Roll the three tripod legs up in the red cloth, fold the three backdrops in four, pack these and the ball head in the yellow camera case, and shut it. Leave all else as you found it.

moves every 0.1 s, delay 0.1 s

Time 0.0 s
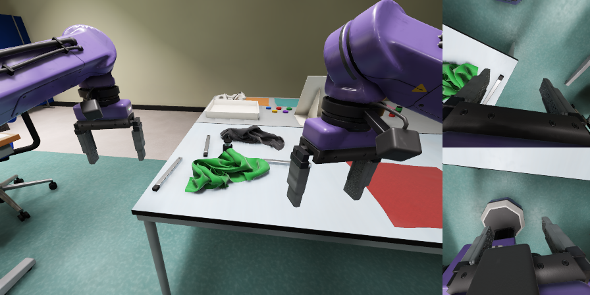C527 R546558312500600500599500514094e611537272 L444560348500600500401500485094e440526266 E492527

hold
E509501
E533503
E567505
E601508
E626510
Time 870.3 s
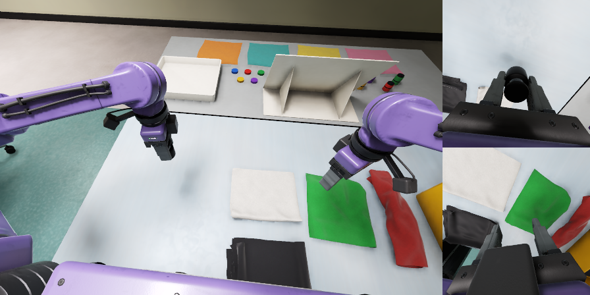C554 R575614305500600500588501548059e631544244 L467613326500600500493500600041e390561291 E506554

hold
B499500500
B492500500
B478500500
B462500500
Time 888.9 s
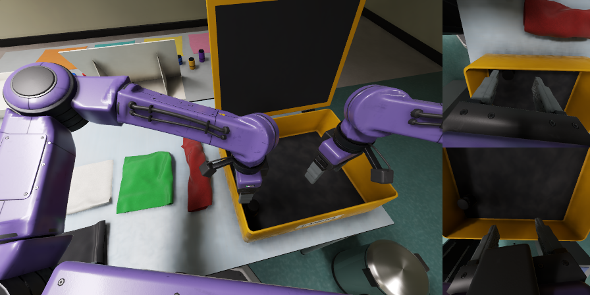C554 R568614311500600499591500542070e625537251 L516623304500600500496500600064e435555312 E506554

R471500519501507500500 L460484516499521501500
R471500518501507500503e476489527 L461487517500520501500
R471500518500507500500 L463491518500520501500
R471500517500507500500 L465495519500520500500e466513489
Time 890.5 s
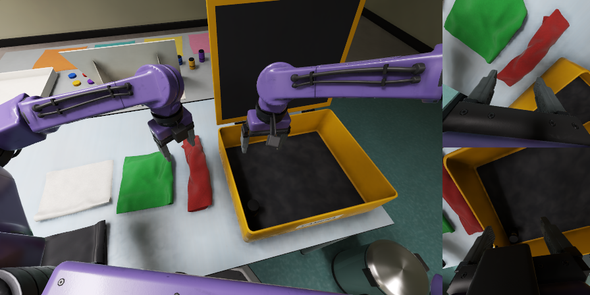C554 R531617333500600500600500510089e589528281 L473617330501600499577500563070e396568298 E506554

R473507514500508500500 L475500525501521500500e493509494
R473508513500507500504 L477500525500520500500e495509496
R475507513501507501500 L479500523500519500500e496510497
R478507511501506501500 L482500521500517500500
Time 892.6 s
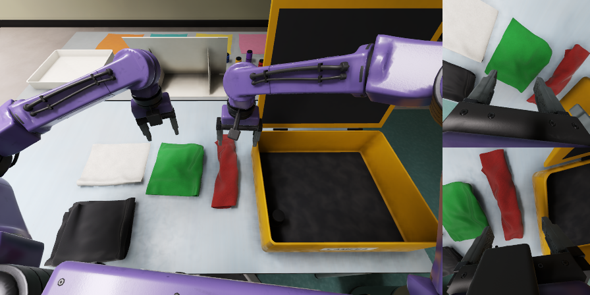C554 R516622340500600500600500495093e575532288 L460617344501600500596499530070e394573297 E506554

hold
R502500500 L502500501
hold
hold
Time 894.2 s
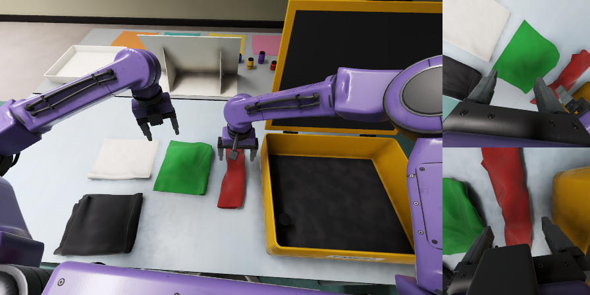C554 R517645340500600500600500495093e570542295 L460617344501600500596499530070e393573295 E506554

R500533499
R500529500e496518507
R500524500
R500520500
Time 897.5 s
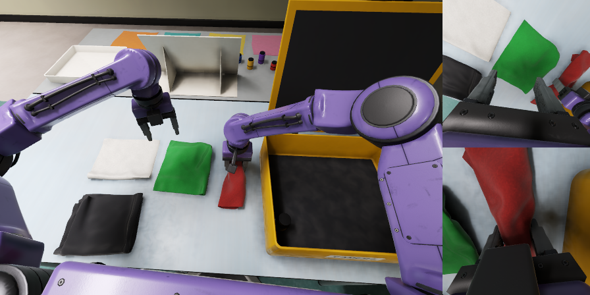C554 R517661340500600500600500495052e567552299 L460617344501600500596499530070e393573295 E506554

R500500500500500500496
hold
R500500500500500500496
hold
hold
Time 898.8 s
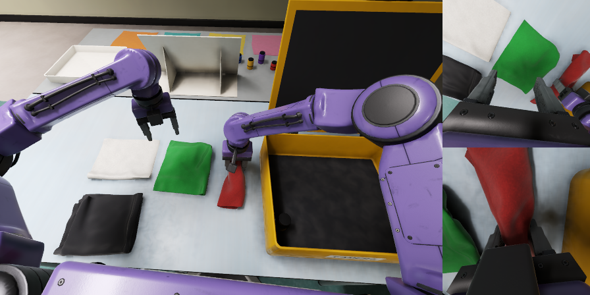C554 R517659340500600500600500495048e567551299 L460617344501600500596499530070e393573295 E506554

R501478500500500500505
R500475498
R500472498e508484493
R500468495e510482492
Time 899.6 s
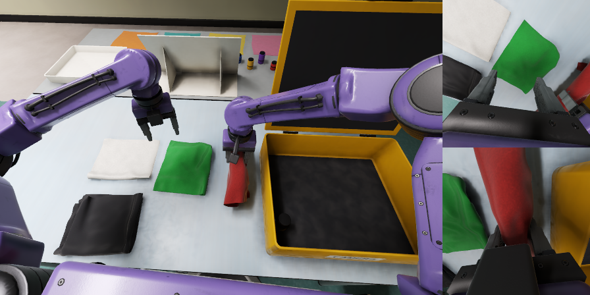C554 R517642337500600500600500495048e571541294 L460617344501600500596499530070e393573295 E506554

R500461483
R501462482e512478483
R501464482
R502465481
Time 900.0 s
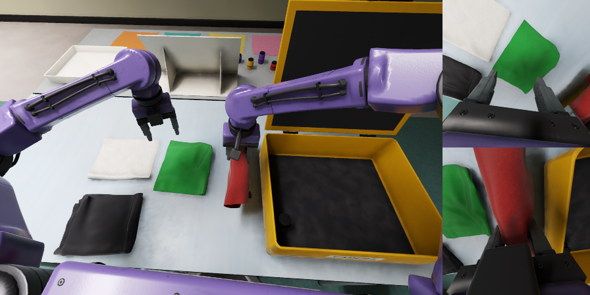C554 R517629332500600500600500495048e574532289 L460617344501600500596499530070e393573295 E506554

R503466480
R504467478
R505468477
R506469476
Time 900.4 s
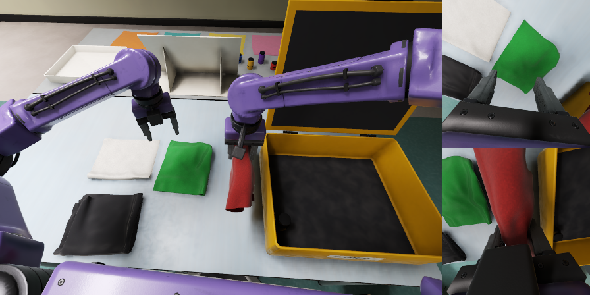C554 R518618325500600500600500495048e578525282 L460617344501600500596499530070e393573295 E506554

R507469476e517485478
R507472476
R507476478
R505482483
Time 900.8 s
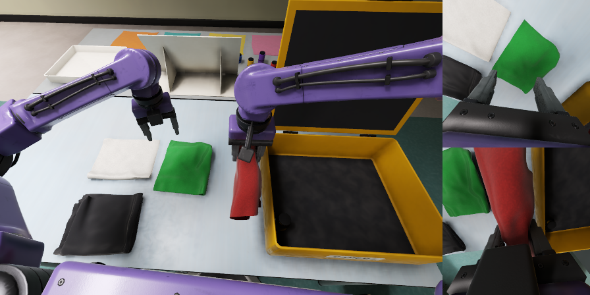C554 R520609319500600500600500495048e582519275 L460617344501600500596499530070e393573295 E506554

R504487487499500498496
hold
R501498497
hold
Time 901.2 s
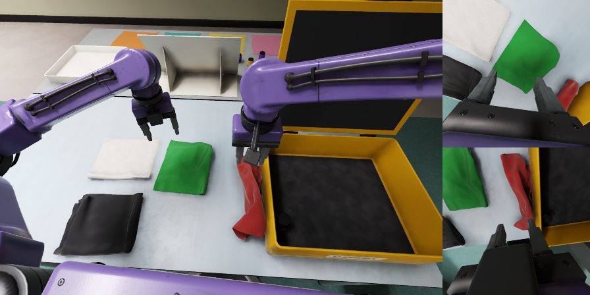C554 R521604314500600500600500495043e586517271 L460617344501600500596499530070e393573295 E506554

hold
R500500500500500500496
hold
R500500500500500500496
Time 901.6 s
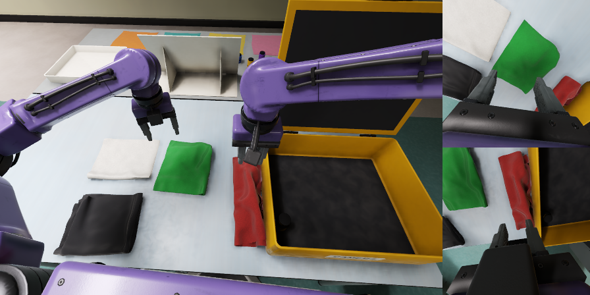C554 R521604314500600499600500495036e585517270 L460617344501600500596499530070e393573295 E506554

R500500500
R500500500500500500496
hold
R500500500500500500496
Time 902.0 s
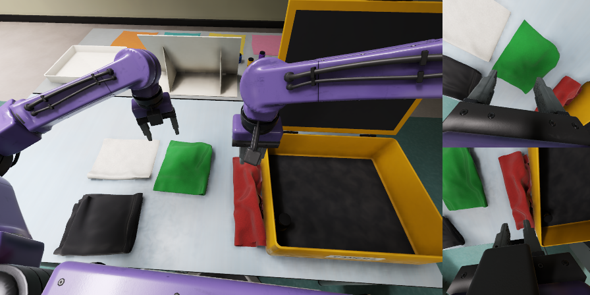C554 R521604314500600499600500495027e585517270 L460617344501600500596499530070e393573295 E506554

hold
R500500500500500500496
hold
R500499500500500500496
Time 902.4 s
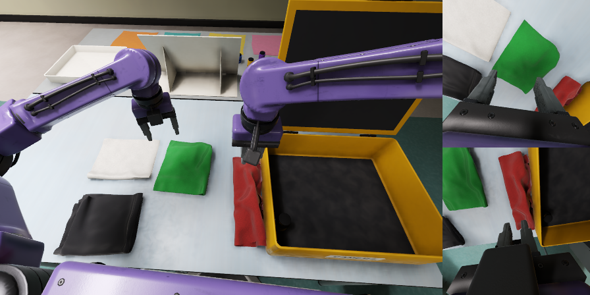C554 R521604314500600499600500495019e585517271 L460617344501600500596499530070e393573295 E506554

hold
R500500500500500500496
hold
R500500500500500500497
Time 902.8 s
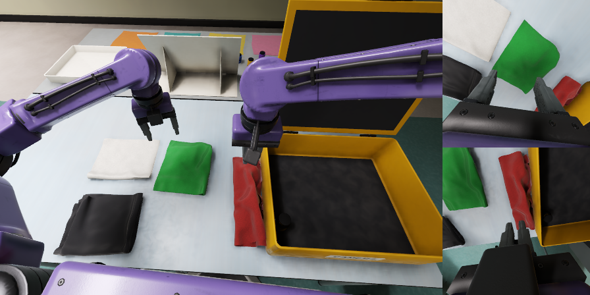C554 R521604314500600499600500495011e585517271 L460617344501600500596499530070e393573295 E506554

hold
R500500499500500500497
hold
hold
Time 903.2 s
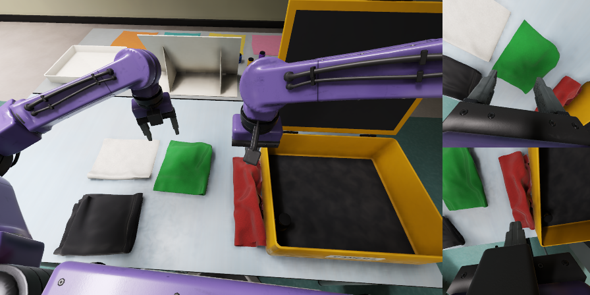C554 R521604314500600499600500495000e585517271 L460617344501600500596499530070e393573295 E506554

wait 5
R500502497 L504500500500501500500
R500504494500500500509 L509500501500502500497
R499509487 L518501502500503500500
R498514480501500500514 L527501502500505500500
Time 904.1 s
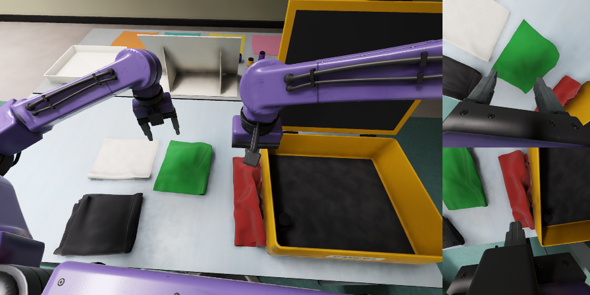C554 R521605313500600499600500495000e585517270 L461617344501600500596499529067e394573295 E506554

R497520473 L536503503500506500500
R496523470500500500508 L541504503500508500496e529502522
R496525469500500500500 L544506503500508500500e532504523
R497525470500500500507e495498500 L544508503501509500500e533506521
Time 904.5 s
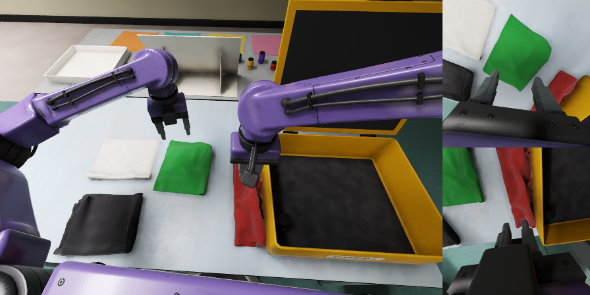C554 R520610306500600500600500495022e584515269 L471618345500600500597500523063e400573301 E506554

R497525472e493498502 L544509502501509500500e533506519
R497525474500500501504 L543510501501509500495e534507517
R497525476 L542511499500508500500e533507515
R498525478500500500505 L541512499500507500500e533508513
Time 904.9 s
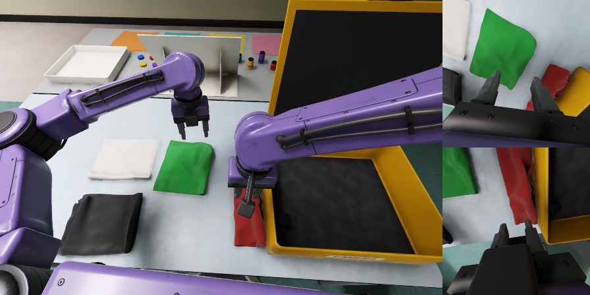C554 R519618297500600500600500495033e582515269 L484620346500600500599500514058e411575308 E506554

R498525480e484499505 L540515499500506500500e533509512
R499525481500500500504e482499506 L539517499501505499496e533511510
R499526482 L539522498501505499500e531512508
R499525483500500501504 L538523498501505499500e533515507
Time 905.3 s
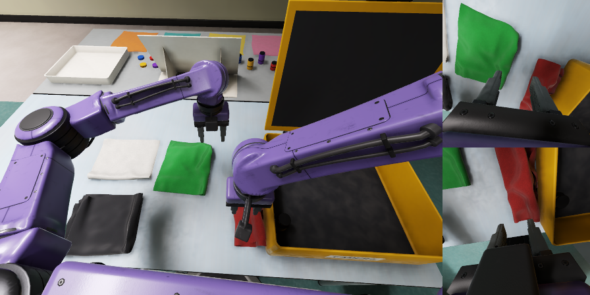C554 R518627290500600500600500495042e576515271 L498625346500600500600501506054e422578312 E506554

R498525485 L538527498500505500500
R499524486500500500503 L536529499500505500497
R499522488 L533528499500505500500
R499520491 L528526499501504499500
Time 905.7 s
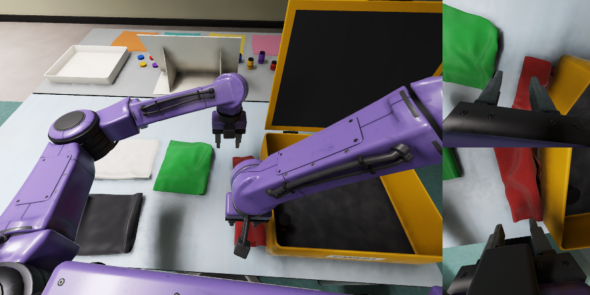C554 R518635284500600500600500495049e569515273 L511633345499600499600501500051e433582314 E506554

R499516493 L521520499501503499500
R500511496 L514515499
L508508500
R500502499 L504504500
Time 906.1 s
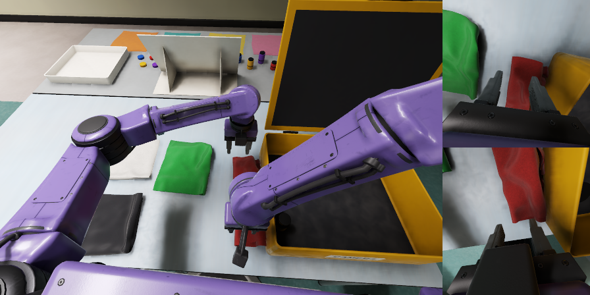C554 R518641282500600500600500495049e563516274 L519641345500600500600500496051e441586314 E506554

hold
hold
hold
R500502500 L500502500500500500497e500505499
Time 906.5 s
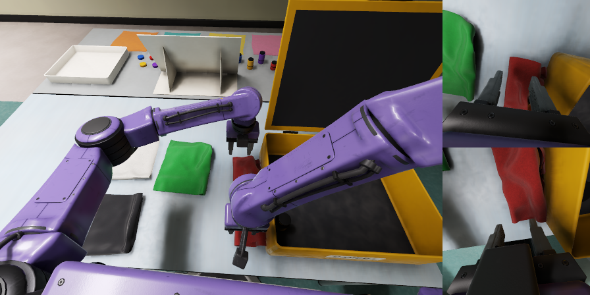C554 R518642282500600500600500495049e562516274 L520642345500600500600500496051e442586314 E506554

R500506500500500500490 L500506500500500500488
R501513499 L500512500
R501519499500500500485 L501519501500501500490
R502525498 L501525501
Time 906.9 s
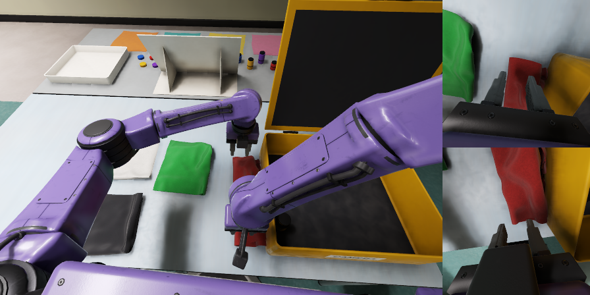C554 R518644282500600500600500495029e560516274 L520644345500600500600500496029e442588314 E506554

R501528497500499500492e472512509 L502529500500501500492e504516496
R502528497e471514509 L501528500e504516496
R501525498e477515510 L501526500e504515496
R501517499e492513512 L501517500
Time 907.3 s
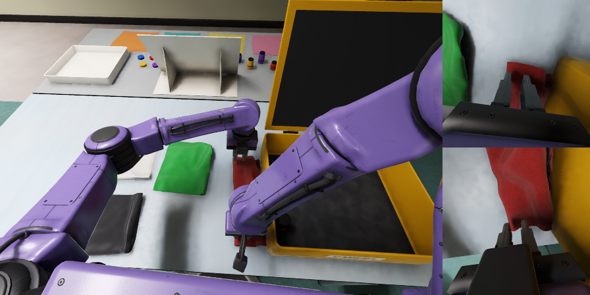C554 R518653281500600500600500496021e552520277 L520653345500600500600500495021e443592313 E506554

Re510513516
R500503500e525513519
R501502500500500500497e527514519 L501502500500500500497
R501504500e520513516 L501504500
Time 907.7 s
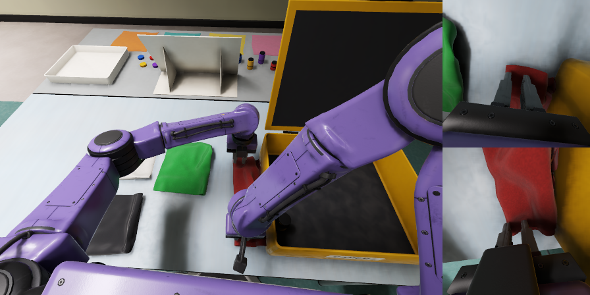C554 R519656281500600500600500496020e552524282 L521656345500600500600500495019e444594312 E506554

R500505500e510510511 L500505501
L500504500
hold
hold
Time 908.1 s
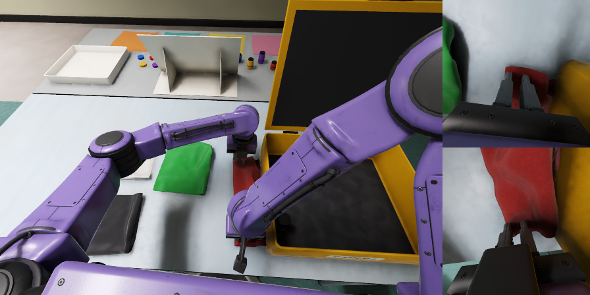C554 R519658280500600500600500496018e557528286 L521658345500600500600500495018e444595312 E506554

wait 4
R500501500 L500501500
L500502500
R500502500 L500503500
R499502500 L499503501
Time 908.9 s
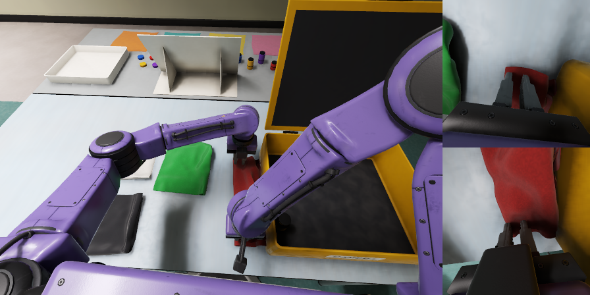C554 R519658281500600500600500496018e557528286 L521658345500600500600500495018e444595312 E506554

R498502501 L498503502
R496502504 L496503504
R494502507 L494503507
R492502509 L492503509
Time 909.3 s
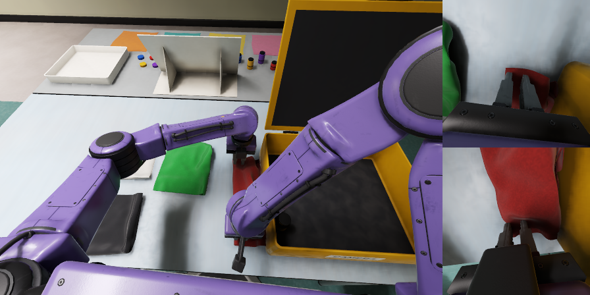C554 R518659281500600500600500496018e556529286 L520659346500600500600500495018e444596312 E506554

R490502511 L490503511
R489502512 L489503512
R489502512 L489503512
R489502512 L489503513
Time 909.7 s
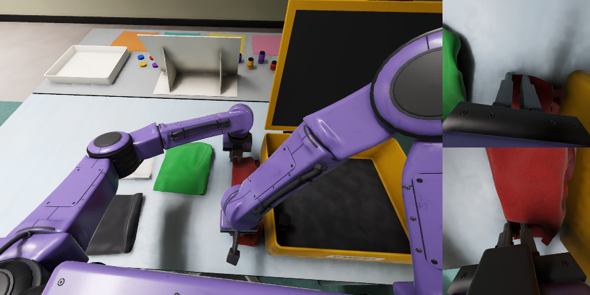C554 R515659285500600500600500496018e556531288 L517660350500600500600500495018e443596312 E506554

R489502513 L489503513
R489502513 L489503513
R488502513 L489502512
R489502513 L489502512
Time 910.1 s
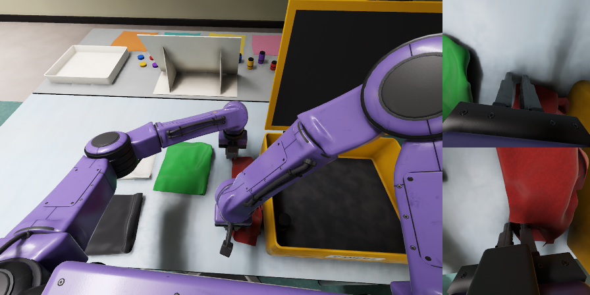C554 R511660289500600500600500496018e556534290 L513661354500600500600500495018e442596312 E506554

R489503511 L490502511
R491502510 L491503510
R493502508 L493504508
R495502506 L495503506
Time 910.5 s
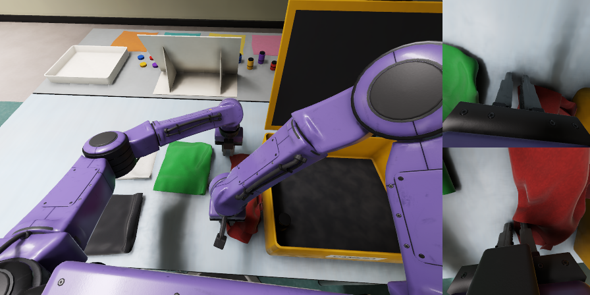C554 R508661293500600500600500496018e555536292 L510661357500600500600500495018e441595312 E506554

L497503504
hold
hold
hold
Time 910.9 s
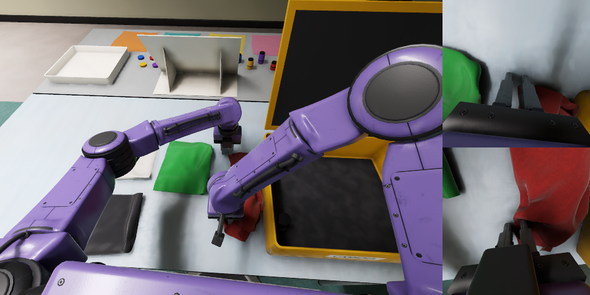C554 R507661294500600500600500496018e555537292 L510661358501600500600499495018e440595312 E506554

hold
hold
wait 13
R500500500500500501503 L499503501500500501503
R500498500 L499501501
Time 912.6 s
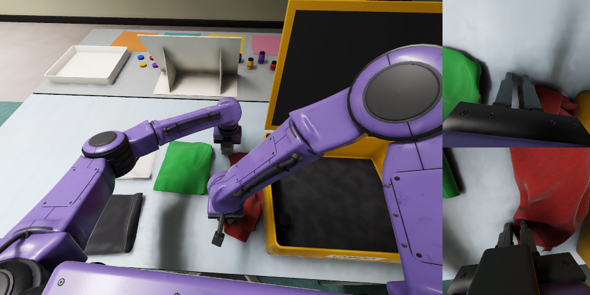C554 R507661294500600500600500496018e555537292 L510661359501600500600499495019e441595312 E506554

R500495501500501500505 L499498500500500501505
R500490501 L499492500
R500483500500501500507 L500485500501499501508
R501476499 L500476500
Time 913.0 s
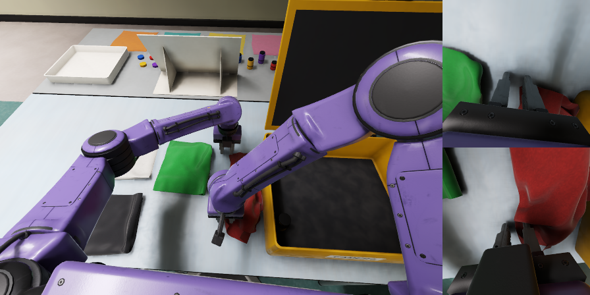C554 R507659294500600500600500495034e555536291 L509660358500600500600500495034e440595312 E506554

R502469500500500501507e522485493 L501470499501499500506e496488504
R504465500e526484491 L502466498e497486503
R506462500499500500506e529483489 L504464498500500500507e499485503
R510460500e531481485 L506461497e501481504
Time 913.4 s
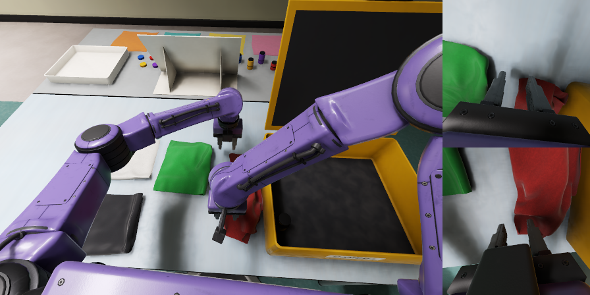C554 R508649294499600500600501495046e561531289 L510651358500600501600500496047e439591313 E506554

R513457500500500499507e533481482 L507459496499500500506e503479504
R515454500500500500500e537481479 L509456495e505477504
R517452499500500500505e539482477 L510454494500500500505e506476503
R518453499e538484476 L511456494e508477503
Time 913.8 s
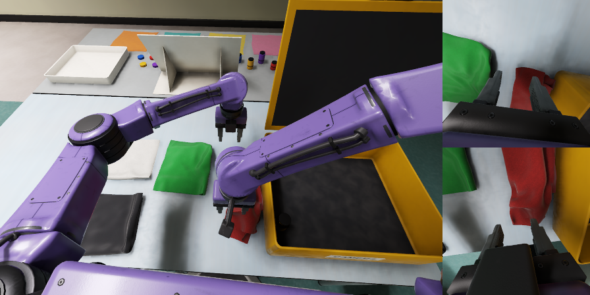C554 R512635294499600500600501495058e572525283 L512637357500600500600500496058e439584314 E506554

R518457500e534487477 L510459494e508478502
R514467500e526491481 L508468496
R510477500e518495486 L506478497
R505487500 L503488499
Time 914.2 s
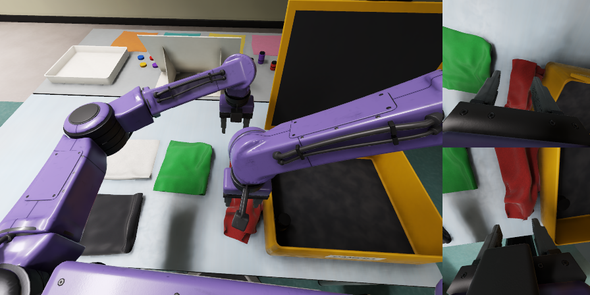C554 R517622294499600500600501495058e584520276 L515625355500600501600500496058e441577315 E506554

L501495499499500500503
L500498500
hold
hold
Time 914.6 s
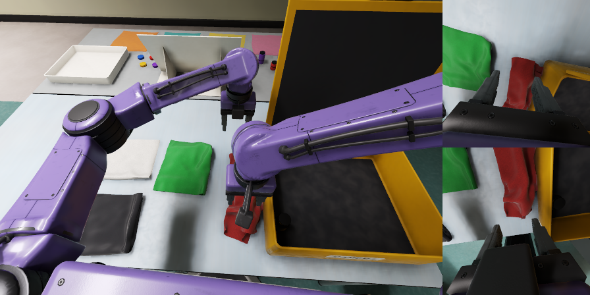C554 R518619294499600500600501495058e586519273 L516622355500600500600500496061e442575315 E506554

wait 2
R500504499500501500504 L501504499
R500510498500501499512 L503509498500500500509
R500520495500502499500 L506518496
R499529494500503498510 L508526494500500499510
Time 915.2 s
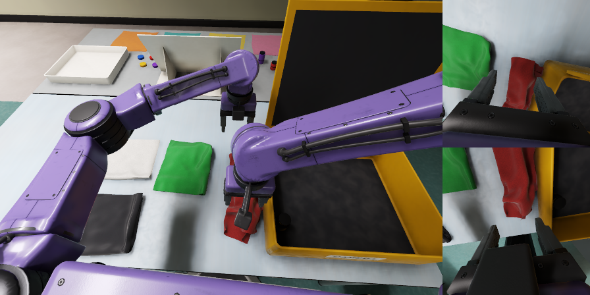C554 R518621293500600500600500494070e586519274 L516624355500600500600500496070e443576315 E506554

R498537492500504498500e476506516 L510534493500500498500
R498542491500504498511 L511538492500500498511
R498542491500504498500 L510539493500500498500e504525497
R500540492500504498503 L509538493500500498503
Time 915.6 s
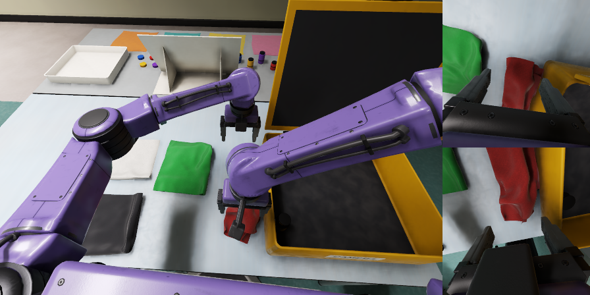C554 R517633291502600500599498490091e578521278 L519635352501600500600499496091e444581315 E506554

R500535494500503499500 L506535495
R500532495 L503532496
R500529496500501500500e479511511 L501529498501500499500
R500527496e480512510 L500528499
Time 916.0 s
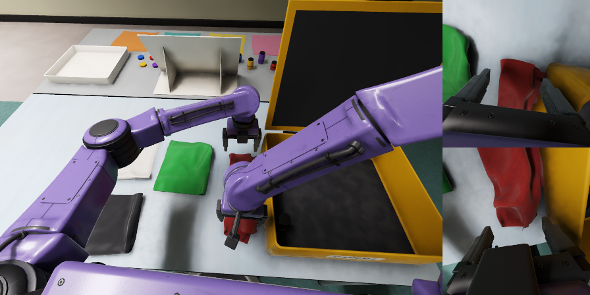C554 R517645289504600499599496487094e568524283 L521646351502600500600498496094e445588314 E506554

R500525497e482511509 L500526499
R500523497e482510507 L500524499
R500519498e485509506 L501520499
R500515499e488507505 L501516499
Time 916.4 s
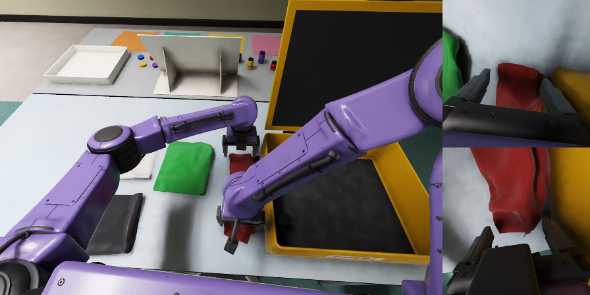C554 R517653288504600499599496487094e562528286 L521655351503600500600497496094e445592313 E506554

R500510500e492505503 L500512500
R500506500e495503502 L500508500
Re497501500 L500504500
hold
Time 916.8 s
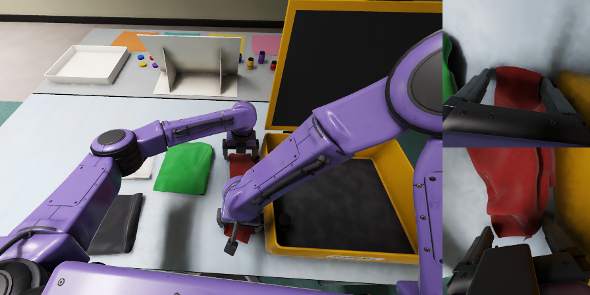C554 R517657288504600499599496487094e559530287 L521659350503600500600497496094e446594312 E506554

hold
R500500500
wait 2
R500502500 L500500500
R500503500 L500501500
R499506501501500500500 L500503499
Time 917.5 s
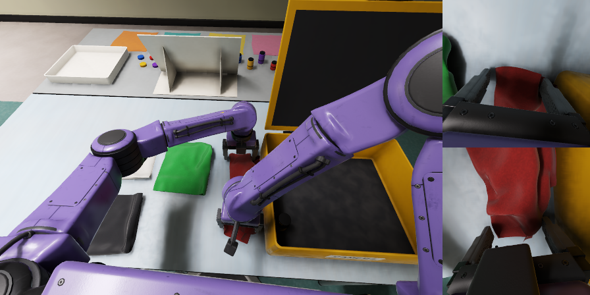C554 R517657288504600499599496487094e558530287 L521659351503600500600497496094e446594312 E506554

R499508501 L501504499499501500500
R499509501 L501504499
R500507501 L501503500
R500504501
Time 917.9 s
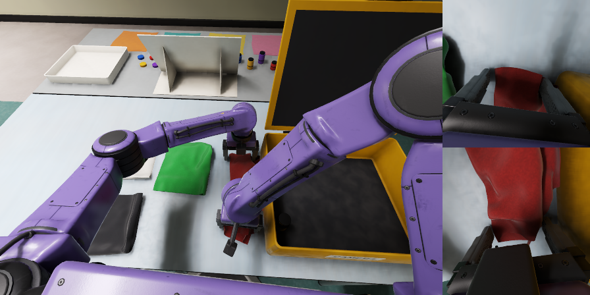C554 R517659288504600500599496487094e556531288 L522660350503600500600497495094e446595312 E506554

hold
hold
hold
hold
L500501500
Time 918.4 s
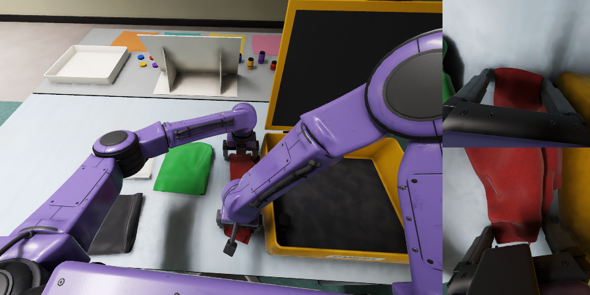C554 R517660288504600500599496487094e555531288 L522660350503600500600497495094e446595312 E506554

R500501500 L500502500
R500502500 L500503500
R500503500 L500503499
L500503500
R500502500 L500504500
